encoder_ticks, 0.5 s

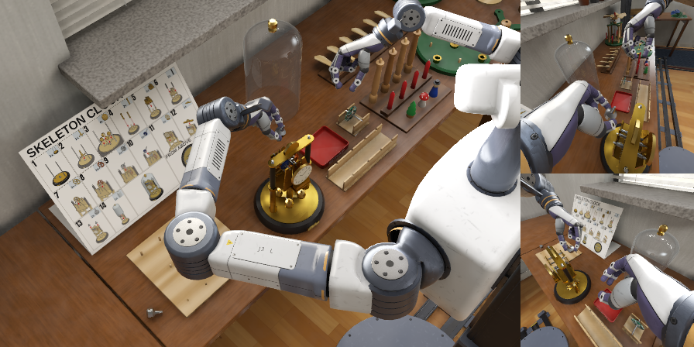R joints 49 64 -42 108 100 -61 18, 509 -209 285, -24 52 -82, 91 42 0, 19, tips 15 30 124, 24 64 126, 6 64 125, -10 40 66, -21 39 60. L joints 82 33 -87 86 118 -50 -3, 544 -4 252, -41 -34 -85, -60 80 -2, 12, tips 15 -27 124, 16 -63 126, 7 -45 63, -10 -43 56, -22 -42 51. Torso joints 717. Base. Camera -87 645 1322, 43 -40 -81, -70 -71 -2
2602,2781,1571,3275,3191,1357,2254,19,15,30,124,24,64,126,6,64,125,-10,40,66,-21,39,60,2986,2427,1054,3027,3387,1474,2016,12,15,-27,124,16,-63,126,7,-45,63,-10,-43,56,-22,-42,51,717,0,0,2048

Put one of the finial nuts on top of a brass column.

2601,2782,1570,3276,3190,1359,2254,19,15,30,124,24,64,126,6,64,125,-10,40,65,-21,39,60,2942,2448,1077,3113,3468,1556,2157,0,16,-38,121,17,-52,122,7,-45,63,-10,-43,56,-22,-42,51,718,0,0,2048
